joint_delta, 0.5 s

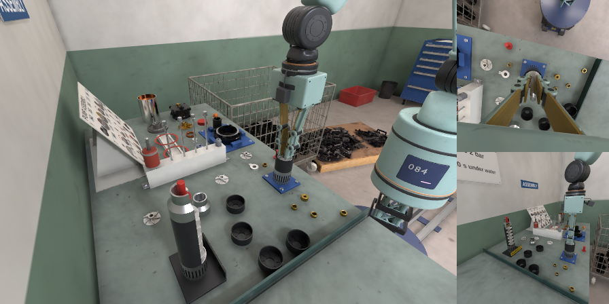R joints 37 31 118 0 31 -22, 552 -389 135, 0 0 -100, 26 97 0, 16. Torso joints 144. Base. Camera 1116 -163 508, -64 -53 -55, -63 78 -1

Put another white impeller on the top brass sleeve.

R500498503501495499515 B500500500
